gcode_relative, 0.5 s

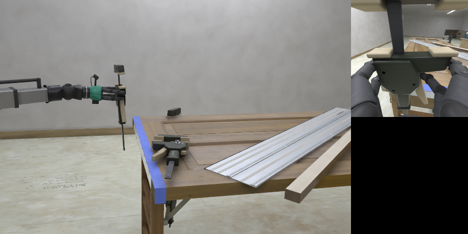R 402 843 935, 61 79 -8, 79 -61 6, 126, tips 19 -70 146, 18 79 142, -18 26 147, -18 -67 147. Camera 1513 -360 1254, -53 81 -26, 84 55 2

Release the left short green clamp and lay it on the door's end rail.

G91 G1 X-0.6 Y0.0 Z50.3 A0.0 B0.0 C0.0 S118.5
M100 (middle) 0.0 0.0 1.0
M100 (ring) 0.0 -0.9 0.1
